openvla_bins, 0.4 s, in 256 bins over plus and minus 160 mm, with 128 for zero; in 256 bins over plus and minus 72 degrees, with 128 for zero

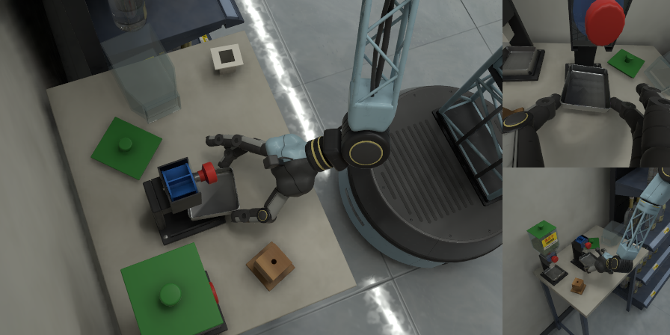R -32 39 1048, -82 33 48, -23 -94 24, 83, tips 0 -55 176, 30 96 176, 0 51 178, -30 95 176. Camera 1075, 8 -32 -94

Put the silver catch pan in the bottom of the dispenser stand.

106 130 137 129 118 116 114 128 128 128 128 128 128 128 128 128 128 128 128
